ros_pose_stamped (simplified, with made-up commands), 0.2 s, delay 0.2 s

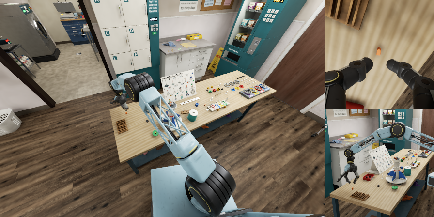R 804 463 85, 0 0 -100, 80 60 1, 24, tips 0 -25 176, 30 124 157, 0 23 178, -30 124 157. Base. Camera 19 192 876, 67 -10 -74, -14 -99 0
pose: {position: {x: 0.8037, y: 0.4632, z: 0.0845}, orientation: {x: 0.445, y: 0.896, z: 0.002, w: 0.002}}
gripper: {position: 0.0243}
thumb: {thumb_x: 0.0000, thumb_y: -0.0248, thumb_z: 0.1757}
index: {index_x: 0.0303, index_y: 0.1245, index_z: 0.1572}
middle: {middle_x: 0.0000, middle_y: 0.0228, middle_z: 0.1782}
ring: {ring_x: -0.0303, ring_y: 0.1244, ring_z: 0.1569}
base: {forward: 0.0000, left: 0.0000, turn_left: 0.000}

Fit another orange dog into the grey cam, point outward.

pose: {position: {x: 0.8026, y: 0.4625, z: 0.0756}, orientation: {x: 0.454, y: 0.891, z: 0.002, w: 0.001}}
gripper: {position: 0.0242}
thumb: {thumb_x: 0.0000, thumb_y: -0.0247, thumb_z: 0.1761}
index: {index_x: 0.0303, index_y: 0.1248, index_z: 0.1574}
middle: {middle_x: 0.0000, middle_y: 0.0224, middle_z: 0.1785}
ring: {ring_x: -0.0303, ring_y: 0.1244, ring_z: 0.1568}
base: {forward: -0.0001, left: 0.0000, turn_left: 0.000}
